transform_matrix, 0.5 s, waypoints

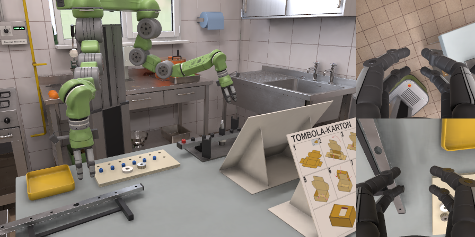R 498 -569 105, 0 0 -100, -88 47 0, 47, tips 18 -32 146, 18 31 146, -18 32 147, -18 -31 147. L 499 406 140, 25 24 -94, 71 -70 1, 17, tips 18 16 146, 18 -17 147, -18 -16 147, -18 17 147. Base. Camera 1274 -1046 554, -60 74 -31, 78 62 -1
right matrix: -0.473 -0.881 -0.003 0.498 -0.881 0.473 0.002 -0.569 -0.001 0.003 -1.000 0.105; gripper: 0.047; thumb: 0.018 -0.032 0.146; index: 0.018 0.031 0.146; middle: -0.018 0.032 0.147; ring: -0.018 -0.031 0.147
left matrix: 0.660 0.710 0.246 0.499 0.668 -0.704 0.240 0.406 0.343 0.006 -0.939 0.140; gripper: 0.017; thumb: 0.018 0.016 0.146; index: 0.018 -0.017 0.147; middle: -0.018 -0.016 0.147; ring: -0.018 0.017 0.147
base: 0.000 0.000 0.000

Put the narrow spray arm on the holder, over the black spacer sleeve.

right matrix: -0.473 -0.881 -0.003 0.499 -0.881 0.473 0.002 -0.569 0.000 0.004 -1.000 0.105; thumb: 0.018 -0.032 0.147; index: 0.018 0.031 0.147; middle: -0.018 0.032 0.146; ring: -0.018 -0.032 0.147
left matrix: 0.660 0.710 0.245 0.499 0.669 -0.704 0.239 0.406 0.342 0.006 -0.940 0.139; middle: -0.018 -0.017 0.147
base: -0.018 -0.109 0.101
